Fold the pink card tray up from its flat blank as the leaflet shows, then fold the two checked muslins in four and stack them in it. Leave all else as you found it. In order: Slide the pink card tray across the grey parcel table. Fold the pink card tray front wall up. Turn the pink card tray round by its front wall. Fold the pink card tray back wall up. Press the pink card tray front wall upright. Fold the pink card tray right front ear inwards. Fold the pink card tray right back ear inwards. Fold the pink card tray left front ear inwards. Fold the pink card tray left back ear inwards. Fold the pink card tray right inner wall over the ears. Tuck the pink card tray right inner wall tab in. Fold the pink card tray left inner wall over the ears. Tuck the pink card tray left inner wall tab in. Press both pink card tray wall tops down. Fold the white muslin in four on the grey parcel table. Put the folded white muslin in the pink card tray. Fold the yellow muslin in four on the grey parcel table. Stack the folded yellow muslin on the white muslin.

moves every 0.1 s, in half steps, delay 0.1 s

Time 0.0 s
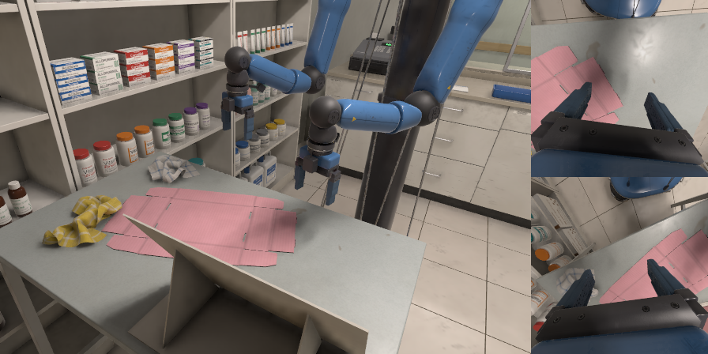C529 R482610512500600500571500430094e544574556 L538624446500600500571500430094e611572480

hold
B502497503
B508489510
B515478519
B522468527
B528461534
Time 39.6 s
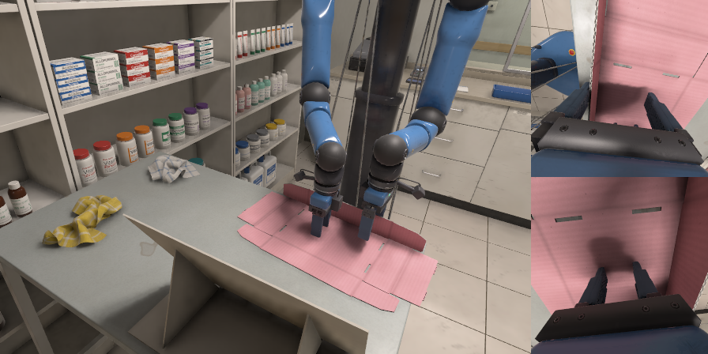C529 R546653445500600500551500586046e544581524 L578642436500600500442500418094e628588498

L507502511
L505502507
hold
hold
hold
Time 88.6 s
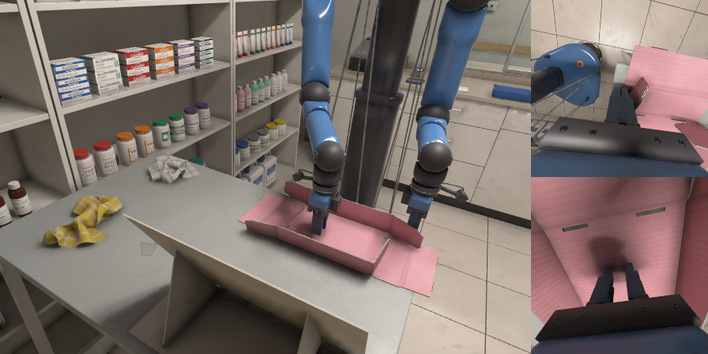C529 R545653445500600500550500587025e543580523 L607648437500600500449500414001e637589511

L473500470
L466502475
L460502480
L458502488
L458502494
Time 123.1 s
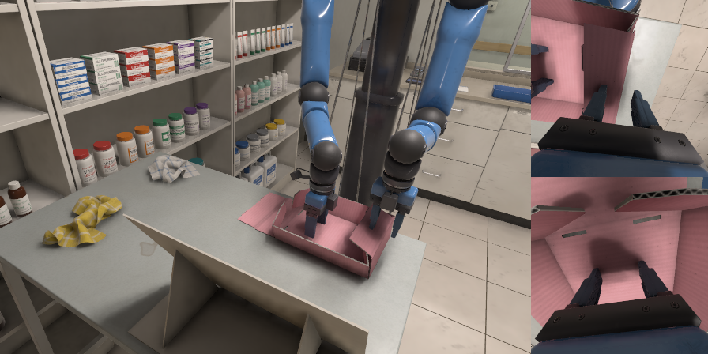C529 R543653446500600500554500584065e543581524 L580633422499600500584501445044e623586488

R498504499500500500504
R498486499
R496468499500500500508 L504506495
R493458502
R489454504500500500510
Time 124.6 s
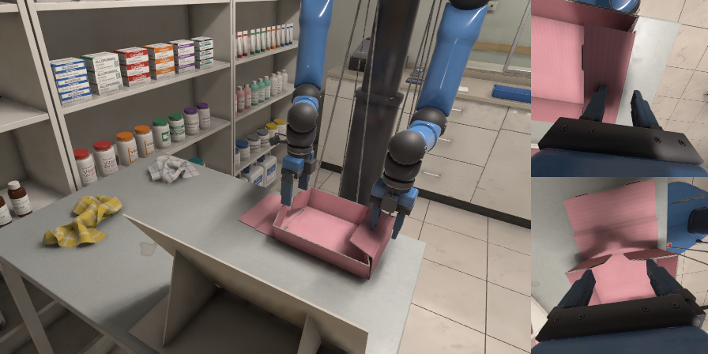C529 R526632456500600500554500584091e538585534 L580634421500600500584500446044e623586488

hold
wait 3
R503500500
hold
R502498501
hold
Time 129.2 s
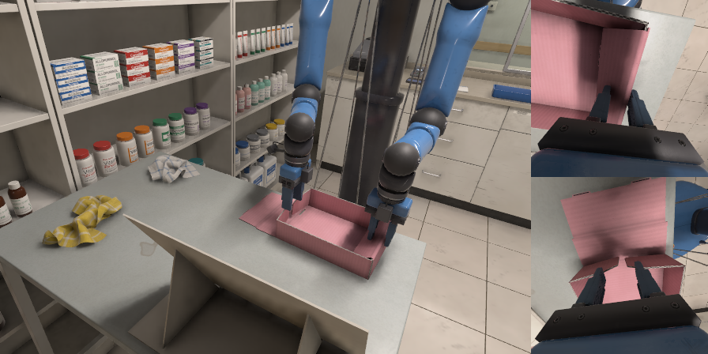C529 R525639456500600499554501584053e538585535 L579642422500600500584500446033e623586488

R500506500501498498497 L503510500501500498497
L503510500
hold
hold
hold
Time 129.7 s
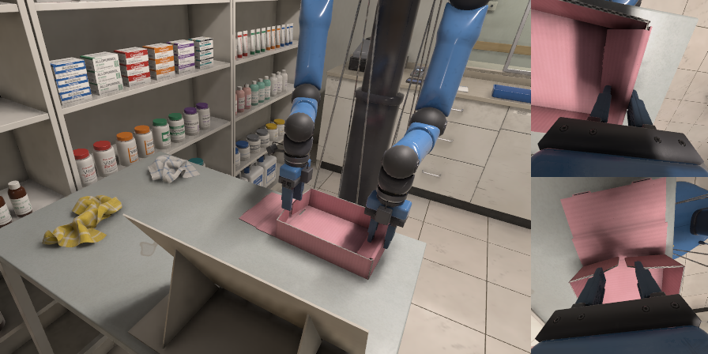C529 R525639456500600500554500584049e538585535 L579643422500600500584500446031e623586488

hold
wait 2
L503508500500500500496
L503512500
L503514500500500500494
L504514498
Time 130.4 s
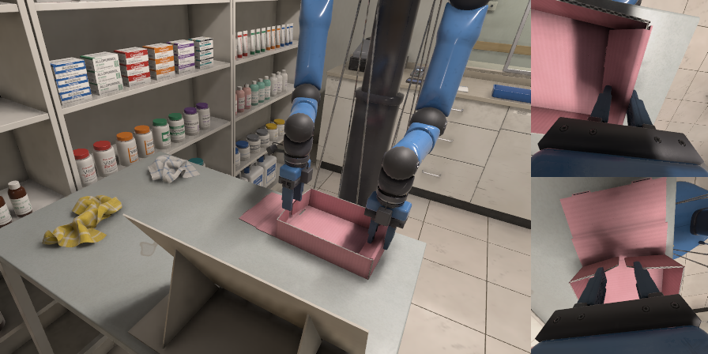C529 R525639456500600500554500584049e538585535 L580644421500600500584500445027e623586488

L503516500501498498495
L503518500501498498500
L503522500502500501495
L503526500
L503528500503500500495
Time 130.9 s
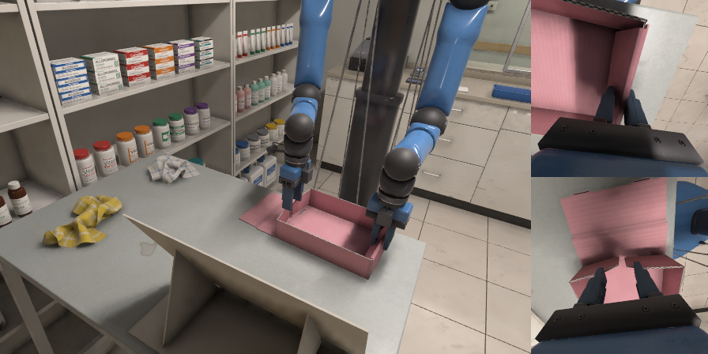C529 R525639456500600499553500585049e538585535 L580644421500600499584500446021e623586488

R500504497503500500503 L503532500
R500504497503502500503 L503534500502498501493
R500504497 L504536498
L507538498
L507540498501498498490
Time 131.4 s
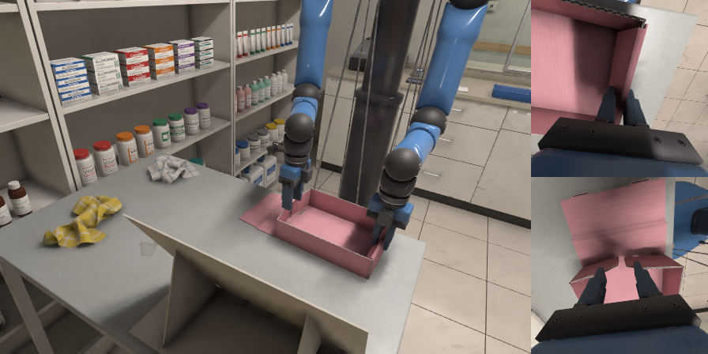C529 R525639457500600500554500584052e538585534 L580644421500600500584500445019e623586487

hold
hold
hold
hold
L507538498
L508534496501498498504
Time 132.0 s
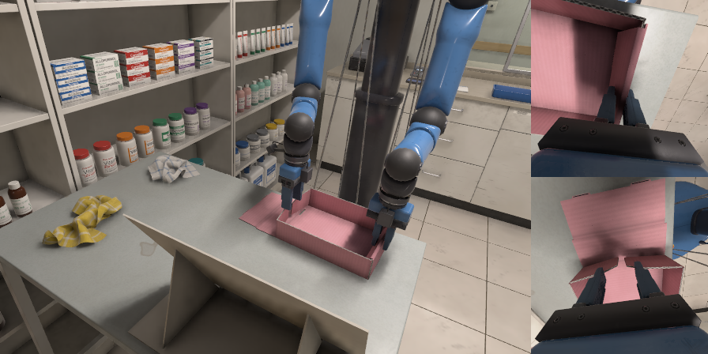C529 R525639457500600500554500584051e538585534 L580644421499600500584500445018e623586487

L508530496
L507524498
L507518498
L507512498500498497506
L507510498
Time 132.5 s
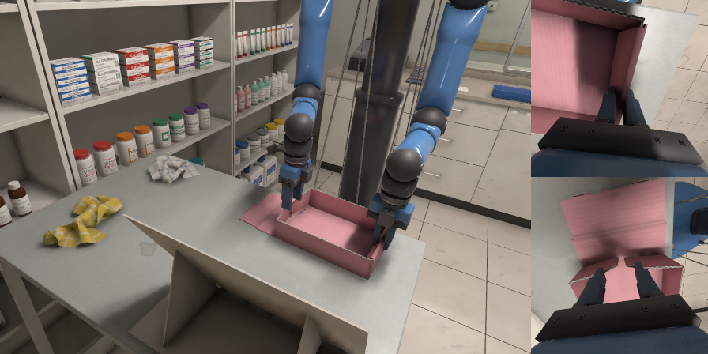C529 R525639457500600500554500584051e538585535 L581644421499600500584501445018e624586488

L505508497
L505506497
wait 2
L504506498500500497504
hold
L504506498500498497490
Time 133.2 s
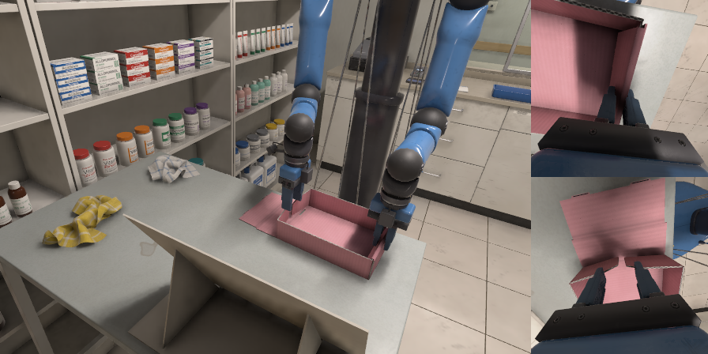C529 R525639456500600500554500584052e538585534 L581644420499600500584501445018e624586488

hold
L507506498
hold
L507504498
hold
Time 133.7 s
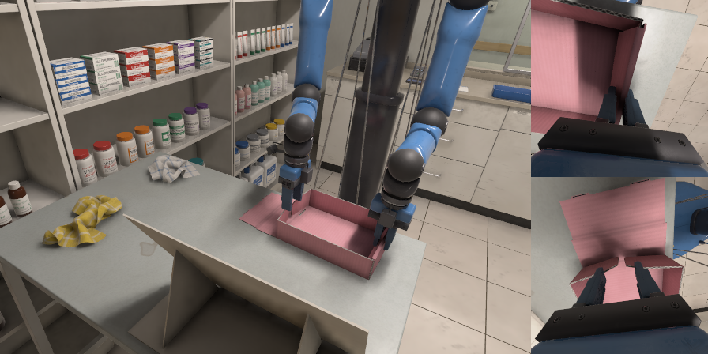C529 R525639456500600500554500584052e538585534 L581644420498600501584502445017e624586488

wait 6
L503506500499500494504
L501506498499500494510
L500508500499500494508
L499510502499498494511
L497514503
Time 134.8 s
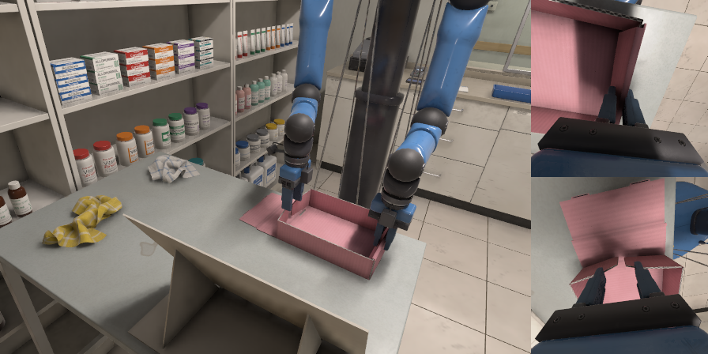C529 R525639456500600500554500584052e538585534 L581644420499600500584501446023e624586488

L499516502500500497500
L500516500
L500514500
L500514500
L499514502500500500503
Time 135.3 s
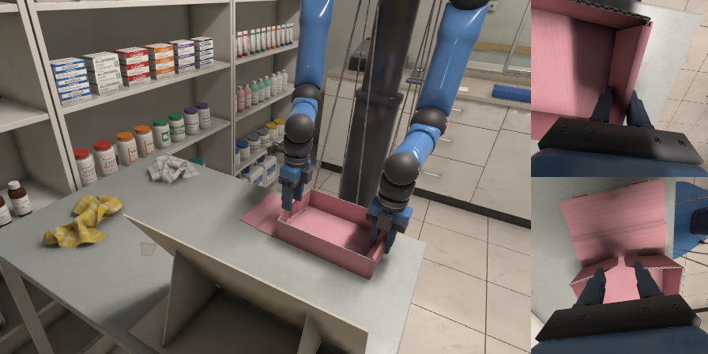C529 R525639456500600500554500584051e538585534 L580647421500600500584500446028e623586488

L499514502
L500512500501500498497
L501510498
L500508500
hold
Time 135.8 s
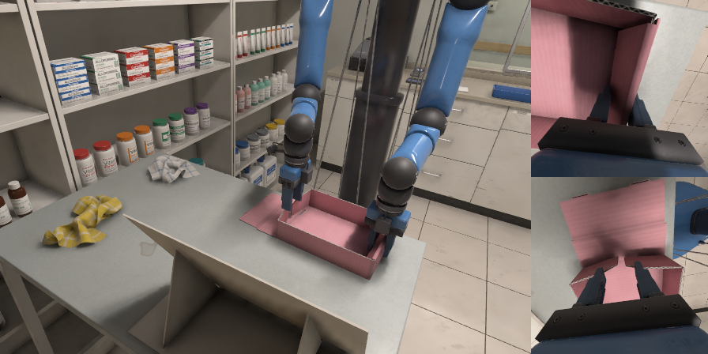C529 R525639456500600500554500584051e538585534 L580650421500600501584500445030e623586488

L500504500
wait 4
L500504500500498500497
L501504498500498500496
L501504498498500499508
L501504498498500499500
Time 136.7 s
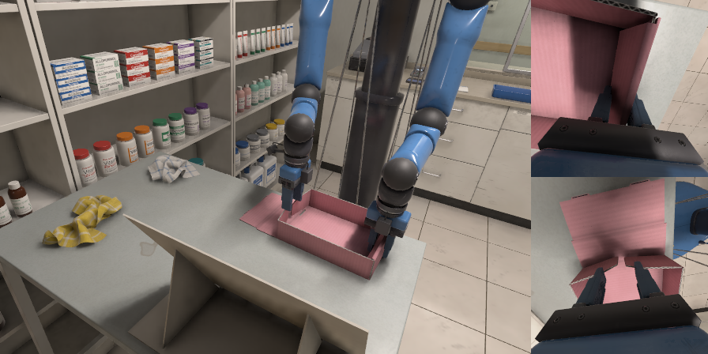C529 R525639456500600500554500584051e538585534 L580650421500600501584501446029e623586488

L503504500498500499504
L504504498
L505504497501500498490
L505504497
L505504497498498496490
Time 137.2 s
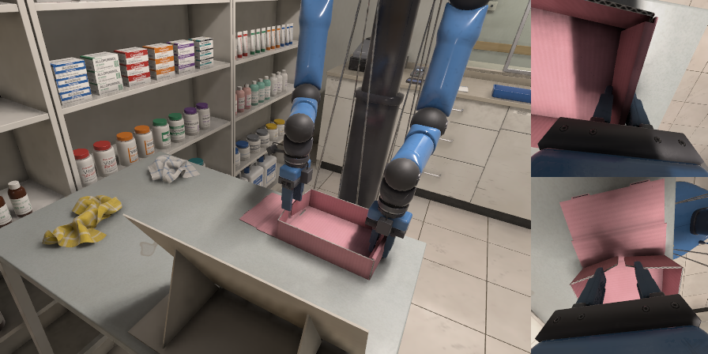C529 R525639456500600500554500584052e538585534 L581650421498600501584502445025e624586487

L508504496
L508504496497500495490
L505504497497500495490
L505504497497498495490
L507504495498498496491
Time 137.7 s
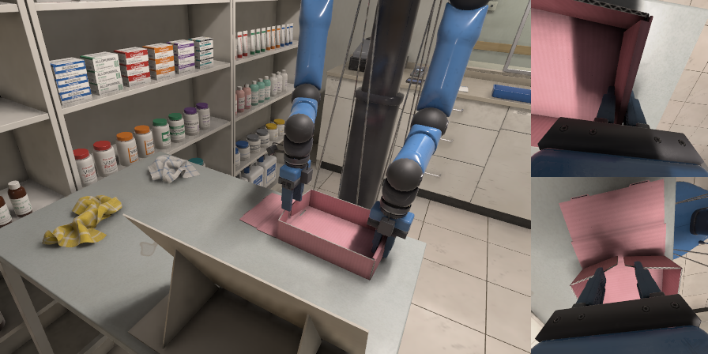C529 R525639456500600501554500584052e538585534 L582650420498600501584502446017e624586488

L505504497498500496492
L505504497
hold
hold
hold
hold
hold
hold
hold
L504504498
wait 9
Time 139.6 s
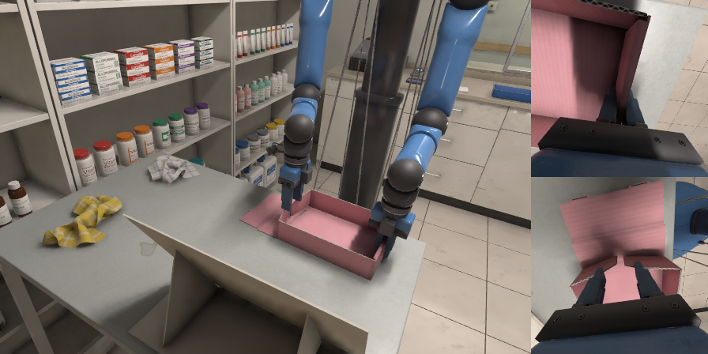C529 R525639456500600500554500584052e538585534 L582650420499600501584501446015e624586488

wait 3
L504504498498498496510
L503506500498498496504
hold
L503506500500500497500
hold
L500498497498500499475
hold
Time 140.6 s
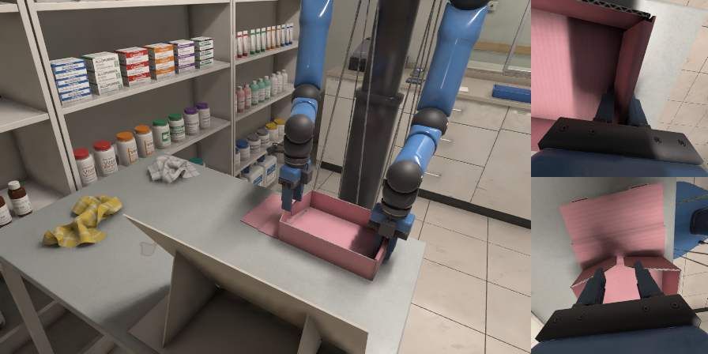C529 R525639456500600501554500584052e538585534 L582651420499600501584501446015e624586488

L501498498
hold
hold
hold
hold
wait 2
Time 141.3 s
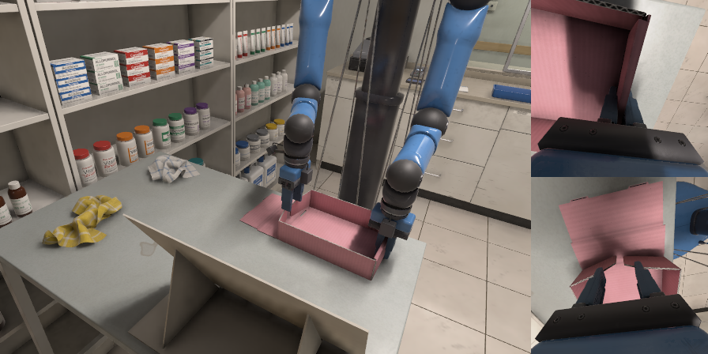C529 R525639456500600501554500584052e538585534 L583651419500600500584500446013e624586488

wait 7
L501498506
hold
hold
hold
L500502500502500501510
L500502500502500501505
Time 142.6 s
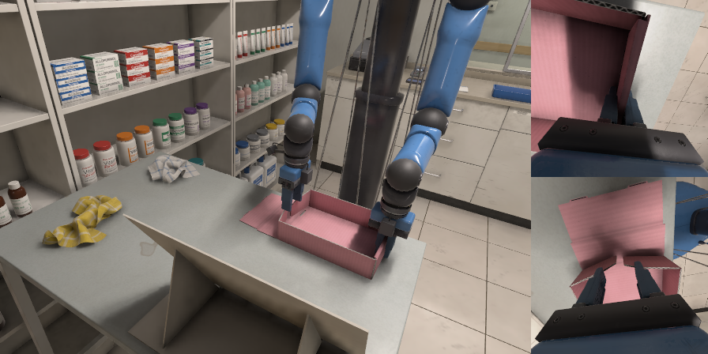C529 R525639456500600501554500584052e538585534 L583650420500600500584500446013e624586488

hold
L500500500
hold
L500500500500500500482
hold
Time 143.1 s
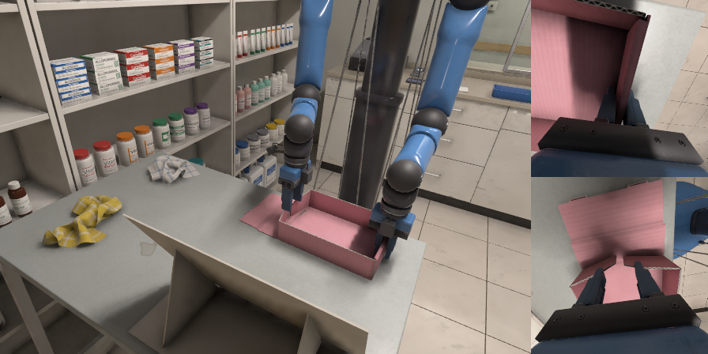C529 R525639456500600501554500584052e538585534 L583651420500600500584500446014e624586488

L500498500
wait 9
L500498500500500500505
hold
L500498500500500500514
hold
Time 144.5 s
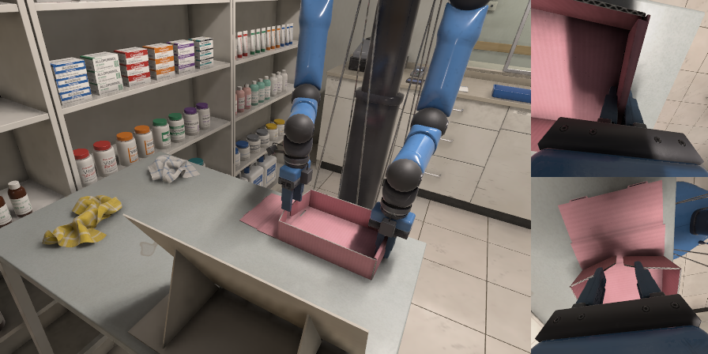C529 R525639456500600501554500584052e538585534 L583650420501600500584500446018e624586488

L501494498500500500520
L503484500
L502478501500500500503
L500476500
L500478500
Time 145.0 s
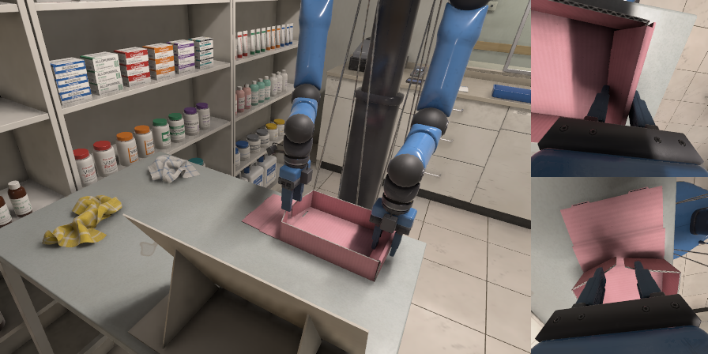C529 R525639456500600500554500584052e538585534 L583645420500600500584500446036e624586488

L498482499
L500490500
L500494500
L500498500500500500503
hold
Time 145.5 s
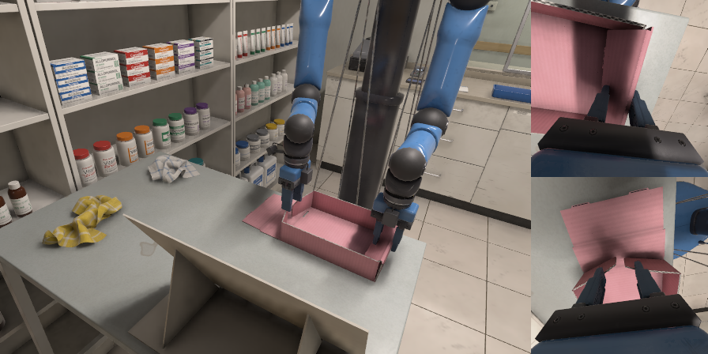C529 R525639456500600501554500584052e538585534 L583643420500600500584500446036e624586488

hold
hold
L500500500500500500503
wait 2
L500502500
R503502500 L500506500500500500496
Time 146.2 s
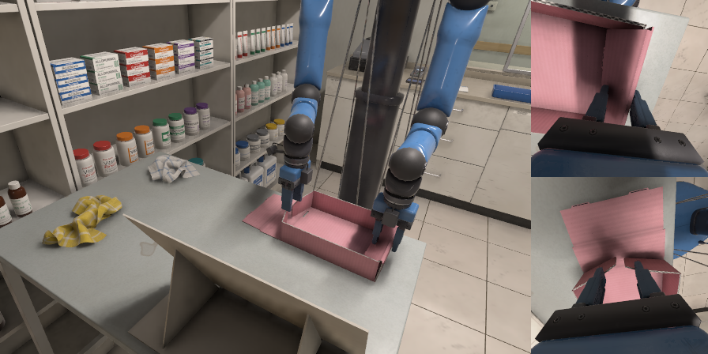C529 R525639456500600501554499584052e538585534 L583643420500600500584500446039e624586488

L500508500
R504504498 L500510500500500500497
L499514502
R504506498 L499516502500500500497
L502520501
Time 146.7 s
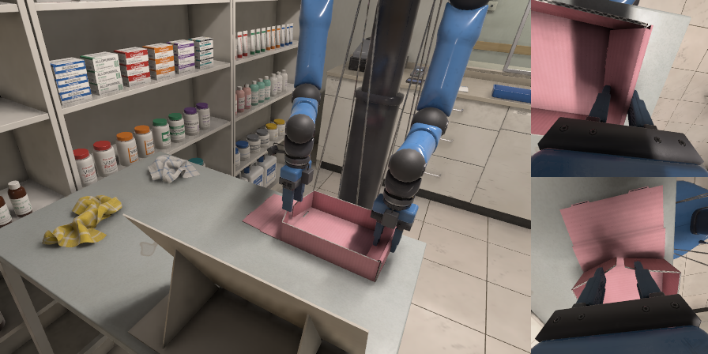C529 R526639456500600500554500584051e538584534 L583644420500600499584499446031e624586488

R504506498 L502526501
L502530501
L500524500
L500512500502500501497
R500506500 L500506500500500500490
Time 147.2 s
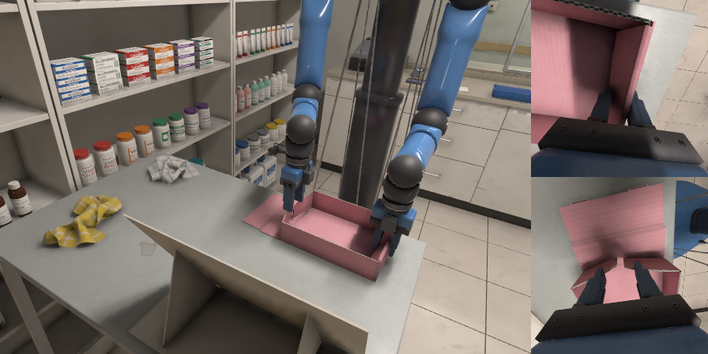C529 R526639455500600500554500584051e539585534 L583649420500600500584500446028e624586488

L501504498
L503502497500500500490
L504502495500500500490
L504502495500500500491
L505502497500500497492
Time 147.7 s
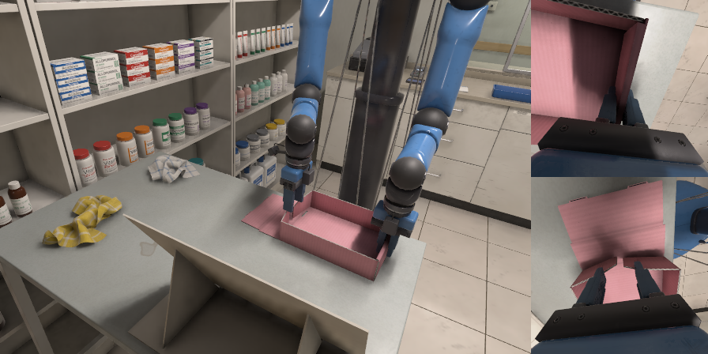C529 R526640456500600500554500584052e539585534 L584649419499600501584502446015e625586488

L507502495498500496493
L505502497498500496493
L503502497498500499493
hold
hold
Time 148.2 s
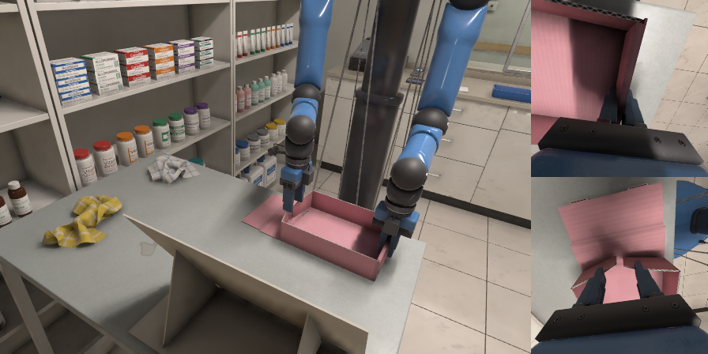C529 R526640456500600500554500584052e538585534 L584649419499600501584501446014e625586488

hold
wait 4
L501502498498500499510
L501502498498500499507
hold
hold
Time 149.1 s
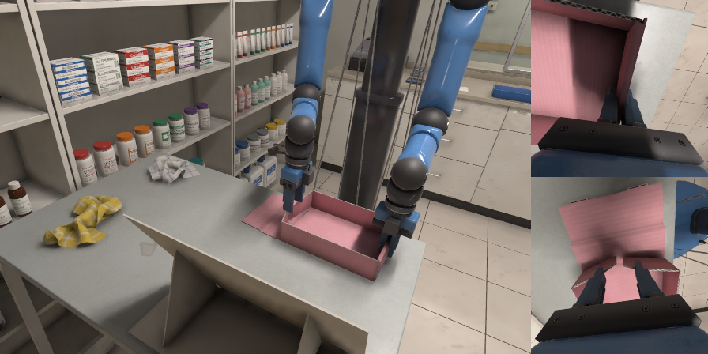C529 R526640456500600501554500584052e539585534 L585649419500600500584500446020e625586488

hold
hold
hold
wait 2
L501502498498500496500
L501502498497500495500
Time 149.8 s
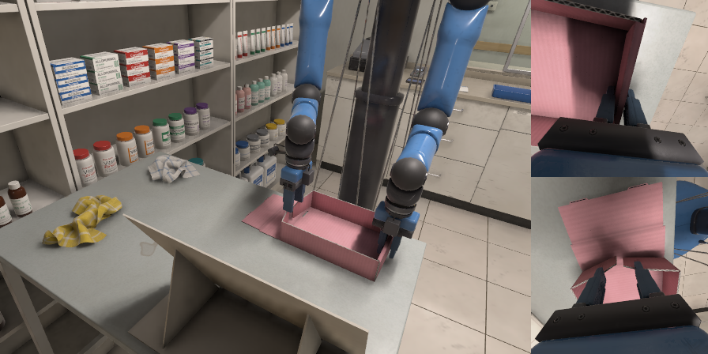C529 R526640456500600501554500584051e539585534 L585649419501600499584499446020e625586488

L501502498495500493500
L503502497495500491500
L503502497493500489500
L501502498493500489503
L503502500495500491500
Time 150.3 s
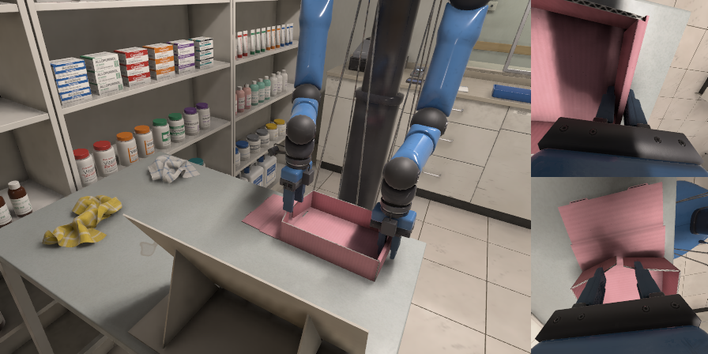C529 R526640456500600501554500584051e539585534 L585650418510599494584488446021e623586488

L504500498495500493505
L504502498495500493500
hold
hold
hold
